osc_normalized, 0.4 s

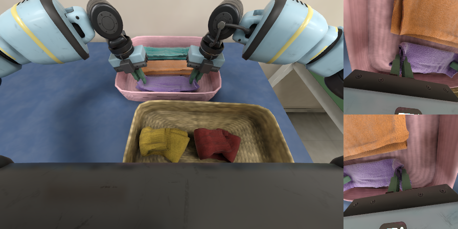R 556 -87 37, 1 21 -98, 1 -98 -21, 8. L 556 120 37, 0 -21 -98, 1 -98 21, 7. Base. Head 0 61. Camera 214 0 373, 48 0 -87, 0 -100 0

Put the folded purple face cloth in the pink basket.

[0.000, -0.012, -0.001, -0.005, 0.000, -0.001, 0.58, 0.000, 0.013, -0.003, 0.000, 0.000, 0.000, 0.40, 0.000, 0.000, 0.000, 0.000, 0.000]
